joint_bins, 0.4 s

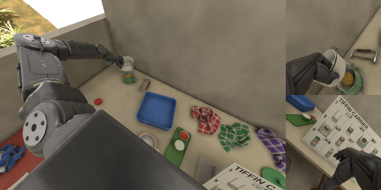R joints 27 117 -133 133 -87 -46 150, 60 -399 917, 0 0 -100, 100 0 0, 81, tips 13 -10 103, 18 89 104, 3 90 105, -11 90 102, -24 88 86. L joints -61 103 29 77 149 -24 -60, 515 527 989, 12 -2 -99, -95 29 -13, 0, tips 15 -33 104, 18 -44 106, 4 -40 104, -11 -39 102, -22 -42 91. Torso joints 815. Base. Head 35 55. Camera 111 42 1474, 47 33 -82, 57 -82 0

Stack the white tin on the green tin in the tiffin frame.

128 128 128 128 128 128 128 255 128 128 128 128 128 128 128 128 128 128 128 128 128 128 128 104 131 143 123 146 133 110 0 128 128 128 128 128 128 128 128 128 128 128 128 129 129 127 128 128 128 128 128 128
